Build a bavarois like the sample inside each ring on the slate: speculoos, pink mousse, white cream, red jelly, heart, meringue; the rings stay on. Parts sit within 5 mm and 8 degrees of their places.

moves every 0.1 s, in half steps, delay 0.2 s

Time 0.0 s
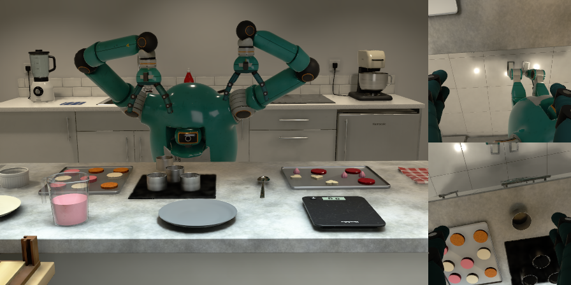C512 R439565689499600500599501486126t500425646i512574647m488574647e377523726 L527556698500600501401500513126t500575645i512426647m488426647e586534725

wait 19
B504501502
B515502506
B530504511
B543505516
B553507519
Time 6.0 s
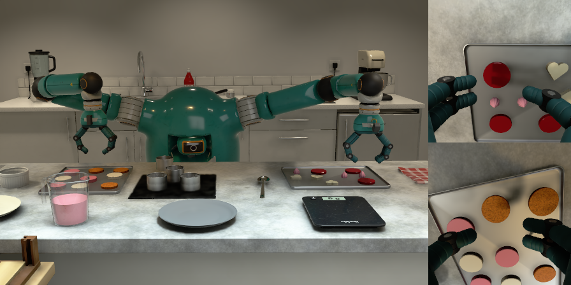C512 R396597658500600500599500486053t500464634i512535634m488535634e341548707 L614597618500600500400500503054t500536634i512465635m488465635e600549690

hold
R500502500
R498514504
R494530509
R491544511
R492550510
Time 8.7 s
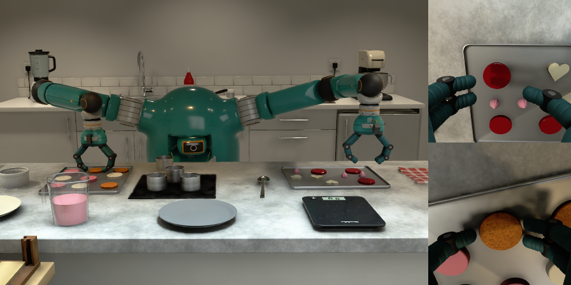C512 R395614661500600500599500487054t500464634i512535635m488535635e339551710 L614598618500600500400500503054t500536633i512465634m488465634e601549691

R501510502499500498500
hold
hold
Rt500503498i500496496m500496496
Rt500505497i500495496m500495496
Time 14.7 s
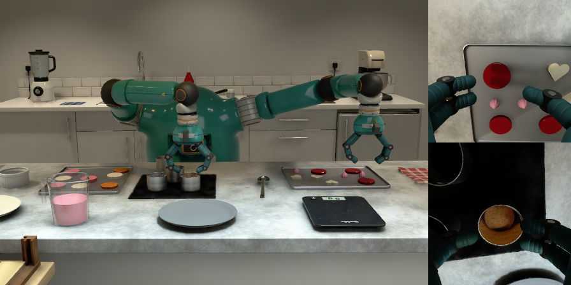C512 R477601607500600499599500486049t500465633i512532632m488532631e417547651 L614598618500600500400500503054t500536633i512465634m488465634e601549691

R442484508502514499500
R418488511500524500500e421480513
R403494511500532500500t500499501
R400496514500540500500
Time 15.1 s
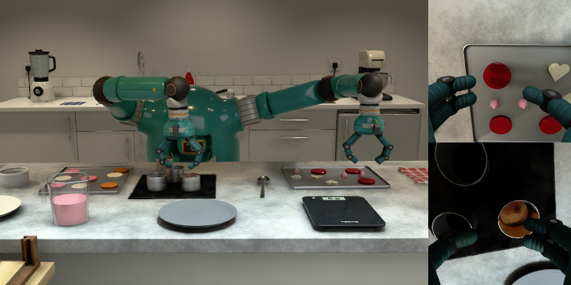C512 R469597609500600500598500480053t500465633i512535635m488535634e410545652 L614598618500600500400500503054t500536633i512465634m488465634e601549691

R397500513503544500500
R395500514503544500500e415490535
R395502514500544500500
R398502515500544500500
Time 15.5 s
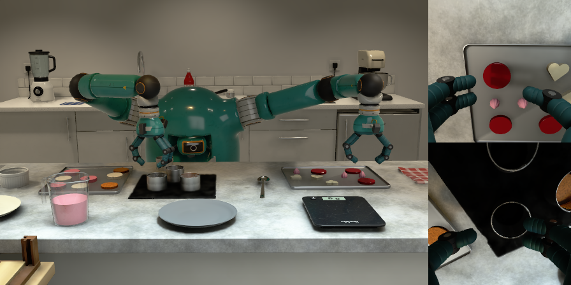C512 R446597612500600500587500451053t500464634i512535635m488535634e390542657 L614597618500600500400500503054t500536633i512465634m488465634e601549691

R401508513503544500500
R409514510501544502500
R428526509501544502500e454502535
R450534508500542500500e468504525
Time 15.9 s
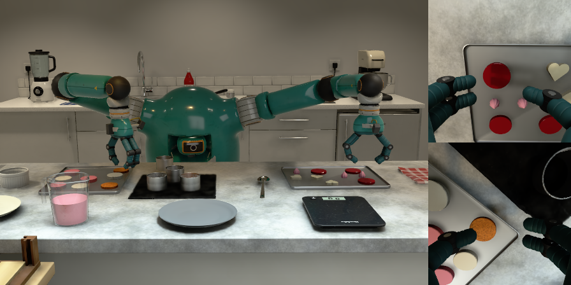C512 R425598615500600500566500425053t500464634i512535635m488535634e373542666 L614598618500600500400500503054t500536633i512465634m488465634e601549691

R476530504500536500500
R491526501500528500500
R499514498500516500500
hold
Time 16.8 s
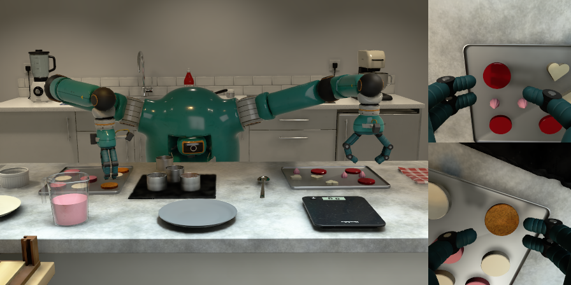C512 R415606616500600500537500407053t500464634i512535635m488535634e365544671 L614597618500600500400500503054t500536633i512465634m488465634e601549691

R502534499
R502528499
R500520500
R500510500
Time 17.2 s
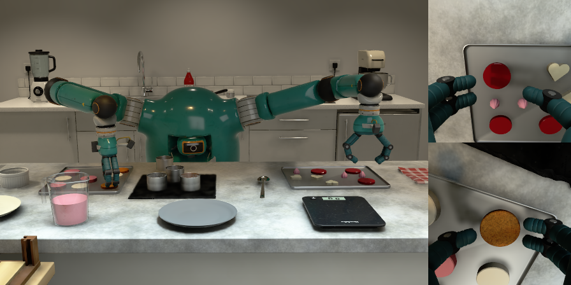C512 R416612615500600500538500407053t500464634i512535635m488535634e365547670 L614598618500600500400500503054t500536633i512465634m488465634e601549691

hold
hold
R500510500
R500512500
hold
hold
Rt500505497i500494496m500495496
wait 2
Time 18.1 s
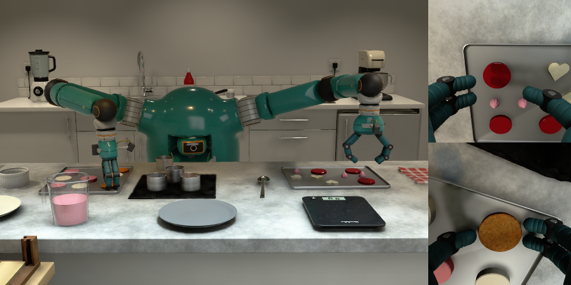C512 R416614616500600500537500407053t500464633i512535634m488535634e365548669 L614597618500600500400500503054t500536633i512465634m488465634e601549691

Rt500498502i500500499m500501500
Rt500499502m500500501
Rt500500503i500500501
Rt500501500i500498499m500498499
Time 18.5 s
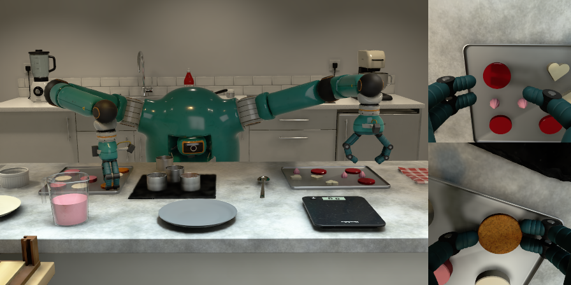C512 R416615615500600500537500407046t500467629i512531631m488531631e365548669 L614598618500600500400500503054t500536633i512465634m488465634e601549691

hold
hold
Rt500502500i500499500
Rm500499500
R500502500
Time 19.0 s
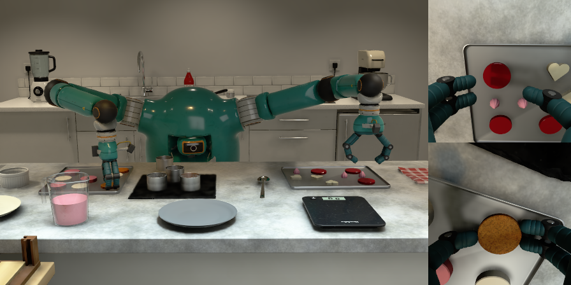C512 R416615616500600500537500407046t500467630i512530630m488530630e365548669 L614597618500600500400500503054t500536633i512465634m488465634e601549691

R500500500
R502498499
R502490499
R503476500
R511456505
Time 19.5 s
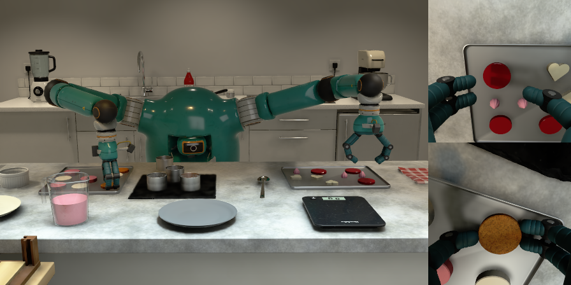C512 R416615615500600500537500407045t500468630i512530630m488531631e365548669 L614598618500600500400500503054t500536633i512465634m488465634e601549691

R525438507t500501499e516470501
R546436514e525468494
R568446521e537470486
R583464528t500502499i500497500m500497500e545474481
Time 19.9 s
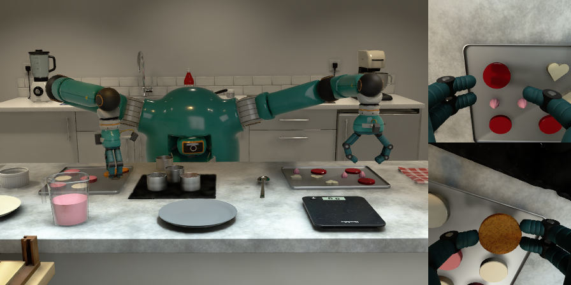C512 R420604617500600499538499407045t500468630i512530630m488530631e367544670 L614597618500600500400500503054t500536633i512465634m488465634e601549691

R591478529e550478477
R592490531e553484475
R595498531t500503500e558486474
R591504529502500499500e559490476
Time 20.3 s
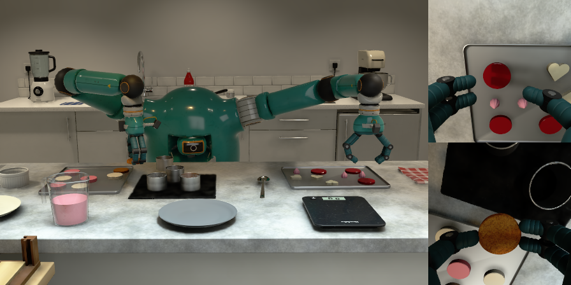C512 R438597622500600499538500407044t500468629i512529631m488530631e376538666 L614597618500600500400500503054t500536633i512465634m488465634e601549691

R585508528e558492479
R573514525
R560518519
R538522513
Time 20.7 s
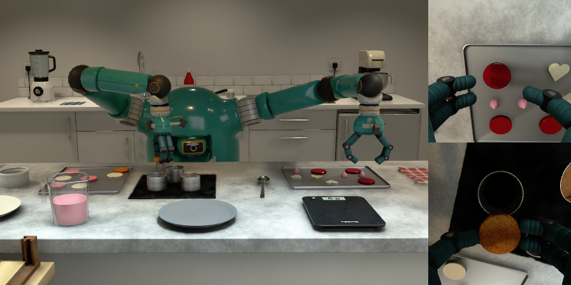C512 R457598629500600500538500407043t500469630i512529631m488529631e389536661 L614598618500600500400500503054t500536633i512465634m488465634e601549691

R519522506
R507518503
hold
hold
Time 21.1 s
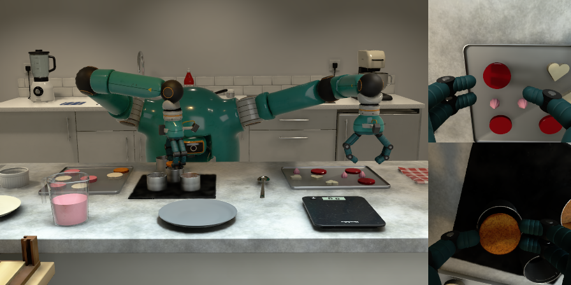C512 R465603631500600500538500407043t500469630i512529631m488529631e395537658 L614597618500600500400500503054t500536633i512465634m488465634e601549691

hold
R503500500
R506500501
hold
hold
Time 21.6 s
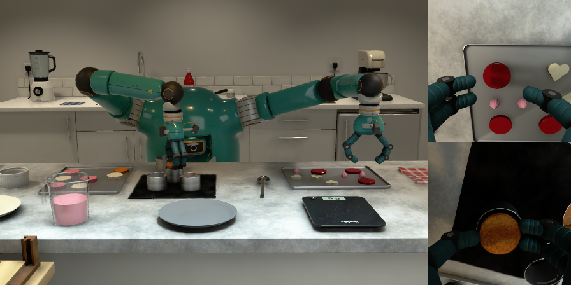C512 R465603631500600500538500407043t500469630i512529631m488529631e396537658 L614597618500600500400500503054t500536633i512465634m488465634e601549691

hold
Rt500501500i500499500m500499500
R500498500t500499500i500500501m500500501
R500494500t500498500i500502500m500502500
R500490500t500497500i500503500m500503500
R500488500t500496502i500504502m500504502
R498486501t500496504i500505504m500505504
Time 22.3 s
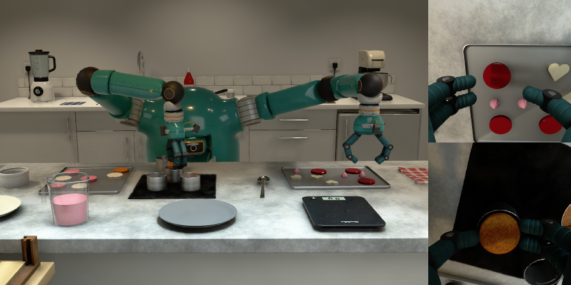C512 R465603631500600500538500407044t500468630i512530631m488530632e396537658 L614598618500600500400500503054t500536633i512465634m488465634e601549691

R487484506i500503503m500503503
R470480516500504500500t500499502
R445482533500512500500e445482529
R423488547500522500500e422482542
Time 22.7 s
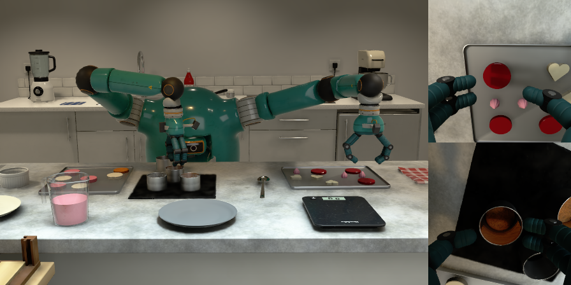C512 R464600632500600500538500407054t500464633i512535634m488535635e395536658 L614598618500600500400500503054t500536633i512465634m488465634e601549691

R410494553500534500500e412488552
R406498554502542499500e409494558
R404500555503544500500
R404502555501544502500
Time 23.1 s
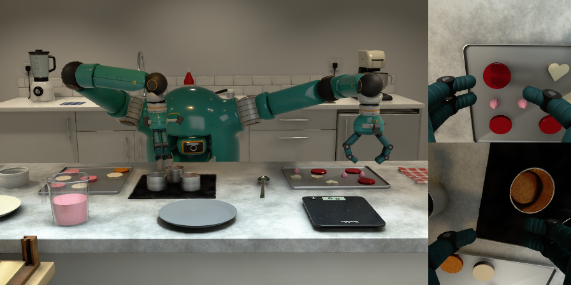C512 R449597641500600499522499402054t500464634i512535635m488535635e379533667 L614598618500600500400500503054t500536633i512465634m488465634e601549691

R407508555501544502500
R413512551501544502500
R430524539503544500500
R449532528503544500500
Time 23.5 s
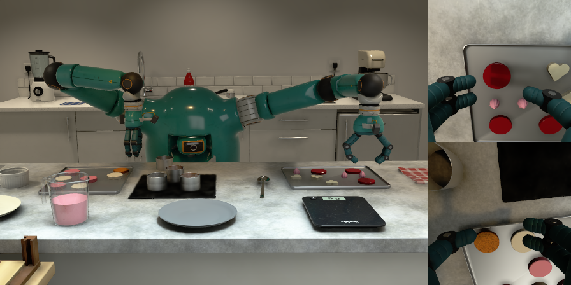C512 R428598653500600499488499401054t500464634i512535635m488535635e360535683 L614598618500600500400500503054t500536633i512465634m488465634e601549691

R473534517501538502500
R490528507500528500500
R500516500500514500500
hold
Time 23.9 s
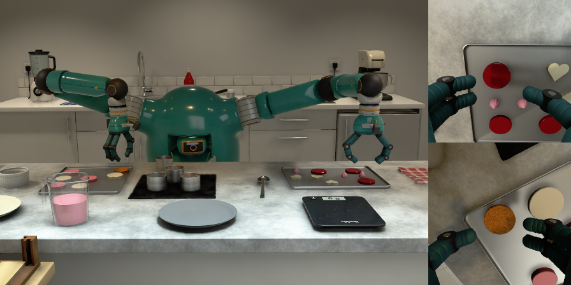C512 R417604660500600500458500409054t500464634i512535635m488535635e350540692 L614597618500600500400500503054t500536633i512465634m488465634e601549691

hold
R500498500500500500500
R500502500
R500514500
R500528500e502502496
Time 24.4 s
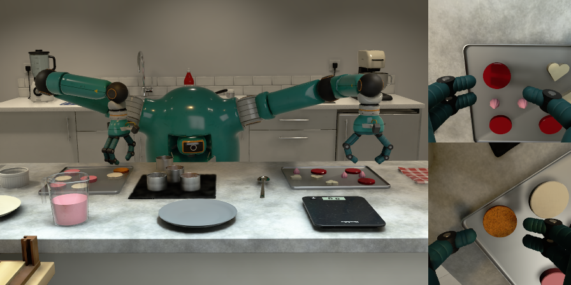C512 R417606660500600500452500412054t500464634i512535635m488535635e350541692 L614598618500600500400500503054t500536633i512465634m488465634e601549691

R500534500e504502495
R500534500
R500528500
R500520500
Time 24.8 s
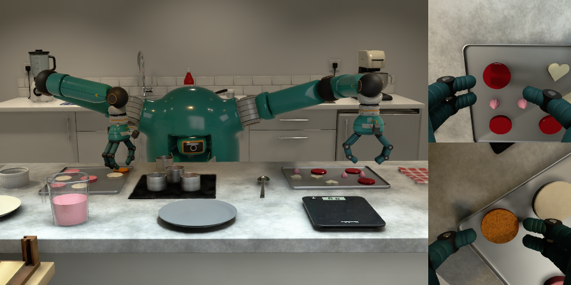C512 R417611660500600500452500412054t500464634i512535635m488535635e350541692 L614598618500600500400500503054t500536633i512465634m488465634e601549691

hold
Rt500501500
hold
hold
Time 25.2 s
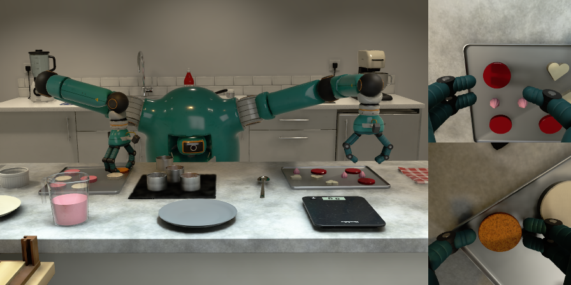C512 R417614660500600500452500412054t500464633i512535634m488535634e350542691 L614597618500600500400500503054t500536633i512465634m488465634e601549691

Rt500506497i500495497m500495497
Rt500505497
Ri500495497m500495497
Rt500498502i500496499m500501500
Ri500501500m500501500
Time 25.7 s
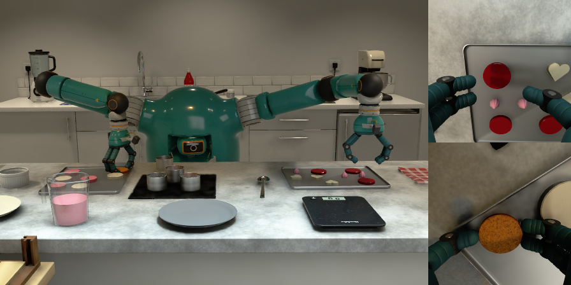C512 R417615660500600499452499412046t500468630i512532632m488532632e350542691 L614598618500600500400500503054t500536633i512465634m488465634e601549691

Rt500499502i500501500m500500501
Rt500501500i500500499m500498499
Rt500501499
Ri500498499
hold
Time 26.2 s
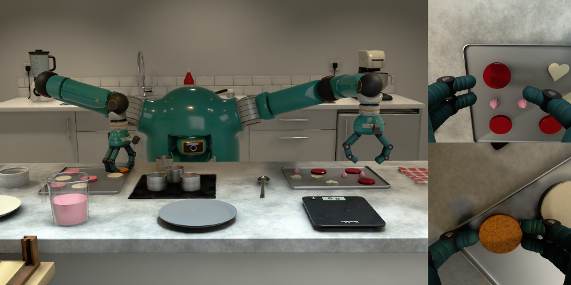C512 R417615660500600500452500412047t500467631i512531631m488532631e350542691 L614598618500600500400500503054t500536633i512465634m488465634e601549691

hold
R500500500
R500498500
hold
R502486499
R503470498
R510450486
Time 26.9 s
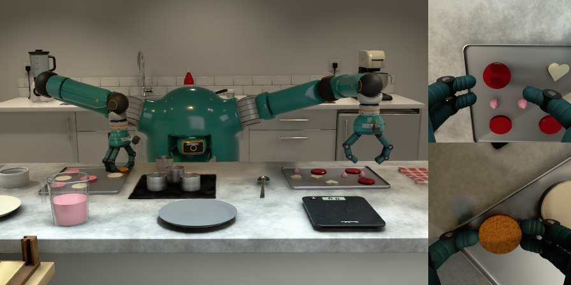C512 R417614660500600500452500412046t500468630i512530630m488531631e350542691 L614598618500600500400500503054t500536633i512465634m488465634e601549691

R523434470
R539436448
R555450428e560466443
R561472416e572472435
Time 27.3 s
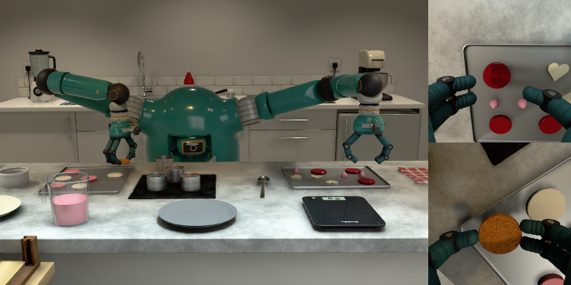C512 R419605657500600500452500412046t500468630i512530630m488531631e353539689 L614597618500600500400500503054t500536633i512465634m488465634e601549691

R565488411e575484433
R565498411e578496433
R565500411e580500440
R564502414e580506444
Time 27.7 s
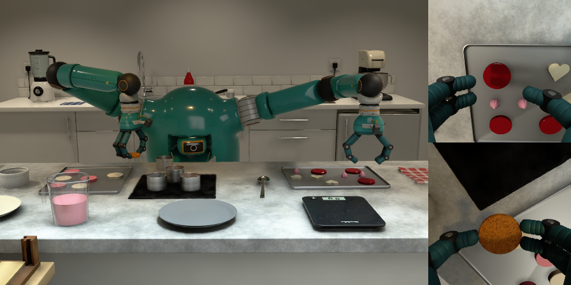C512 R432597639500600501452500412046t500468630i512530630m488531631e367534676 L614598618500600500400500503054t500536633i512465634m488465634e601549691

R563506415e581512448
R556512422e574518456
R544520438e562518467
R531524457
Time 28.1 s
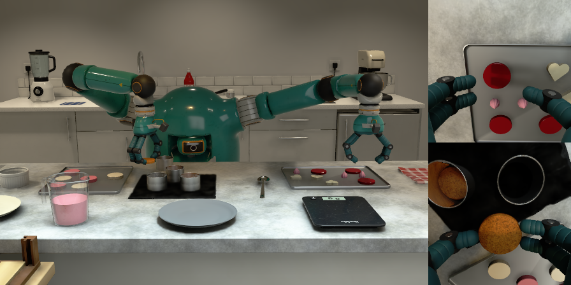C512 R448598618500600501452501412046t500468630i512530630m488531631e389536660 L614597618500600500400500503054t500536633i512465634m488465634e601549691

R516524477
R506518491
R500508497
hold
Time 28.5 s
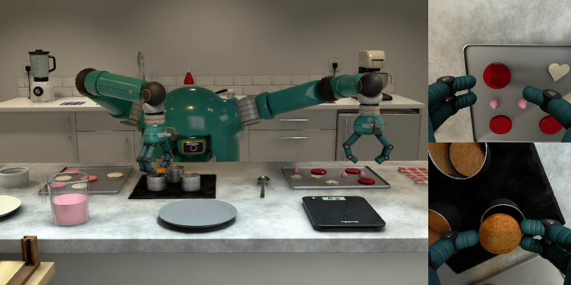C512 R453602610500600501452500412046t500468630i512530630m488531631e396539657 L614598618500600500400500503054t500536633i512465634m488465634e601549691

hold
R502502499
R502502496
hold
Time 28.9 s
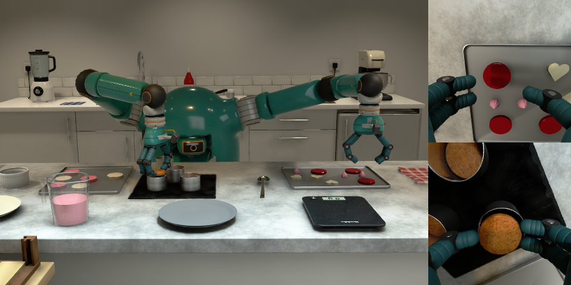C512 R453603610500600500452500412046t500468630i512530630m488531631e396539657 L614597618500600500400500503054t500536633i512465634m488465634e601549691

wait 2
R500498500
Ri500499500m500499500
R499494498t500498502i500502500m500502500
R500492500t500497504i500503503m500503503
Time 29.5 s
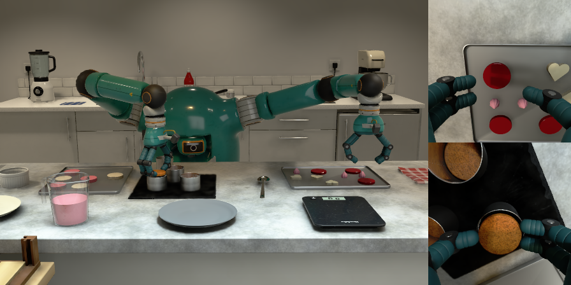C512 R454603609500600500452500412046t500468630i512530630m488531631e396539656 L614598618500600500400500503054t500536633i512465634m488465634e601549691

R500488500t500498503
R498486501t500500501i500503503m500503503
R488482504t500500499i500502502
R472480509
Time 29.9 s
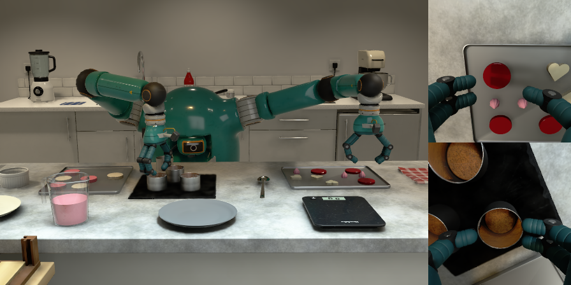C512 R454601609500600500452500412051t500465633i512533633m488534633e396539657 L614598618500600500400500503054t500536633i512465634m488465634e601549691

R449482521t500499500
R427488531t500499501
R410494536e419492542
R404498537e415496549
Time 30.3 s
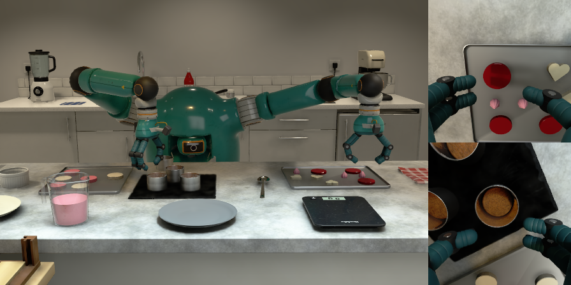C512 R445598613500600500452500412053t500465633i512535634m488535634e390537659 L614598618500600500400500503054t500536633i512465634m488465634e601549691

R405500539e419500552
R405500539
R404500537
R404502537
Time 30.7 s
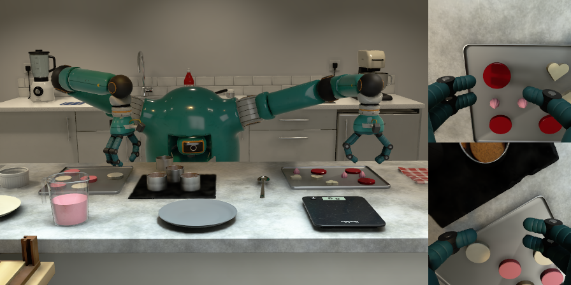C512 R425597621500600500452500412053t500464634i512535634m488535634e372536670 L614597618500600500400500503054t500536633i512465634m488465634e601549691

R409508537
R418514533
R435524526
R455532519
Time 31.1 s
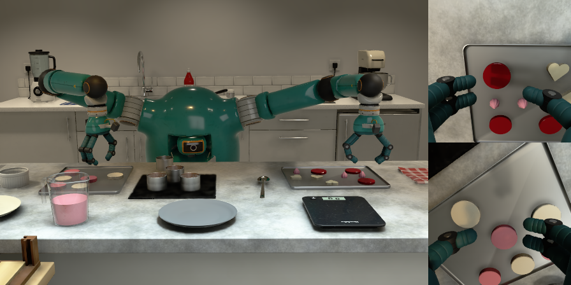C512 R405598629501600500452500412053t500464634i512535634m488535634e356540683 L614598618500600500400500503054t500536633i512465634m488465634e601549691

R475532510
R491526504e498502504
R500514500
hold
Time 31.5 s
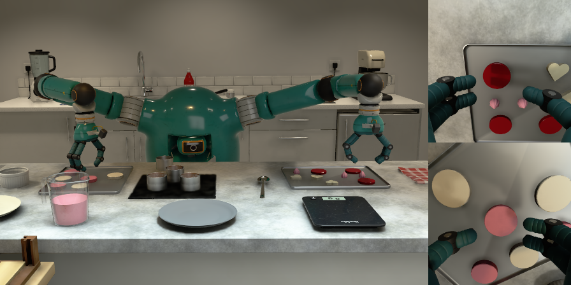C512 R396605633500600500452500412053t500464634i512535634m488535634e349544691 L614598618500600500400500503054t500536633i512465634m488465634e601549691

hold
hold
R499514498
R499528498
R500534500
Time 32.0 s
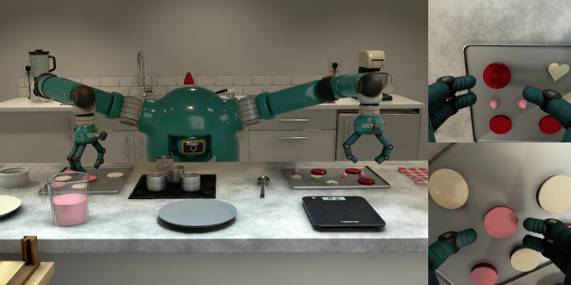C512 R397606633500600500452500412053t500464634i512535634m488535634e349544691 L614597618500600500400500503054t500536633i512465634m488465634e601549691

R500532500
R500524500
R500518500
hold
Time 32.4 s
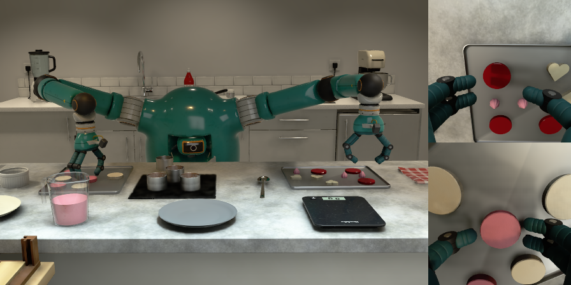C512 R396612633500600500452500412053t500464634i512535634m488535634e349545690 L614598618500600500400500503054t500536633i512465634m488465634e601549691

hold
hold
Rt500505496i500495496m500495496
hold
Ri500495497m500495497
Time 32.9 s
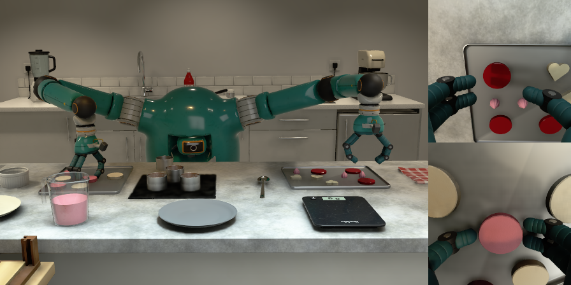C512 R396614633500600500452500412053t500465633i512535634m488535634e349546690 L614598618500600500400500503054t500536633i512465634m488465634e601549691

Rt500497502i500496499m500501500
Ri500495500
R500500500t500499502i500499500m500499500
Rt500502500i500500499m500498499
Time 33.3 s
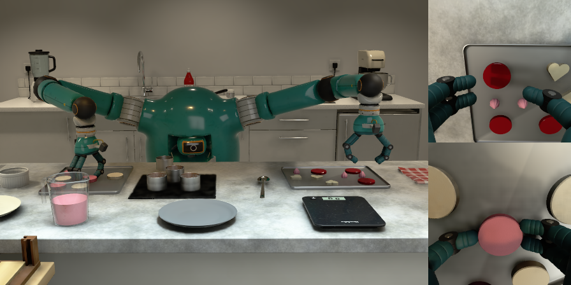C512 R396614633500600500452500412047t500466631i512529631m488532631e349546690 L614598618500600500400500503054t500536633i512465634m488465634e601549691

Ri500499499m500497499
Rt500503498
hold
hold
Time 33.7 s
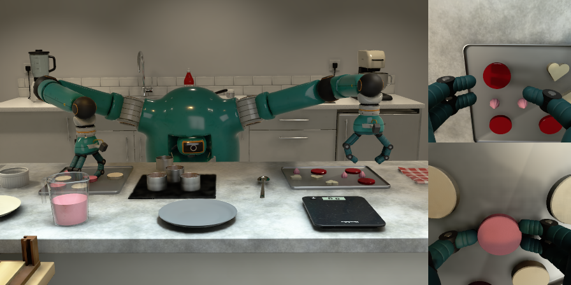C512 R396614633500600500452500412046t500467632i512529630m488531631e349546690 L614598618500600500400500503054t500536633i512465634m488465634e601549691

R500498500
R502486499
R504468499m500498499
R517452496
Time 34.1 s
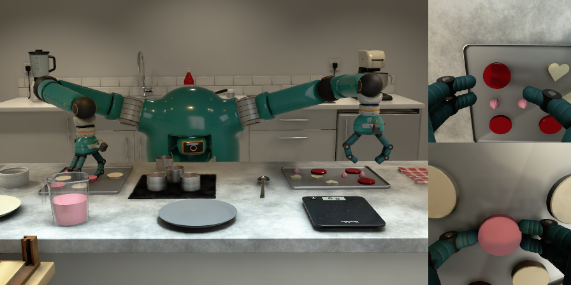C512 R396614633500600500452500412045t500467630i512528630m488531631e349546690 L614598618500600500400500503054t500536633i512465634m488465634e601549691

R538436488
R565436481e541466461
R587452474e558462447
R599474470
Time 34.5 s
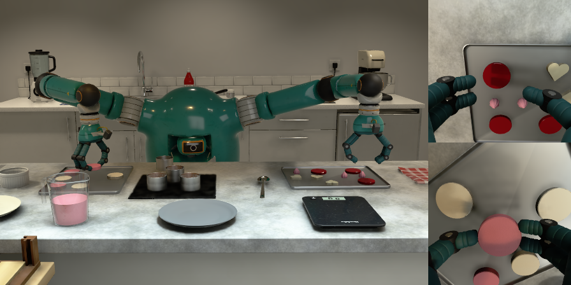C512 R404601630500600500452500412044t500467630i512528630m488530630e354541685 L614597618500600500400500503054t500536633i512465634m488465634e601549691

R603490470i500498500
R603496470
R606498470e582488443
R606500470e588488448
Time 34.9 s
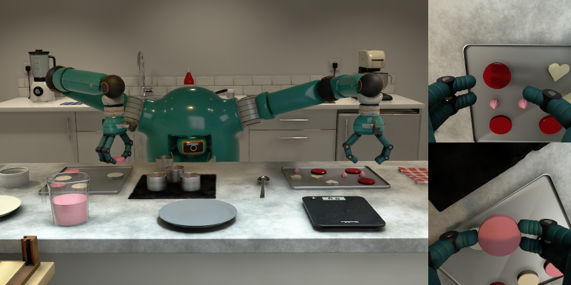C512 R423597624500600500452500412044t500467630i512528630m488530630e365537675 L614598618500600500400500503054t500536633i512465634m488465634e601549691

R605500468e589494453
R605502468e592500458
R605502468e597504461
R601502471e599508467
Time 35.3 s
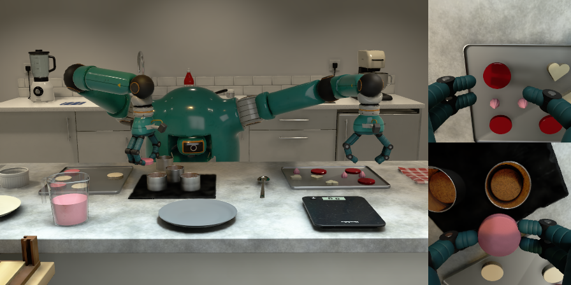C512 R447597617500600500452500412044t500467630i512527631m488530630e384535663 L614597618500600500400500503054t500536633i512465634m488465634e601549691

R600504472
R588512473i500498499
R572518477
R549522486
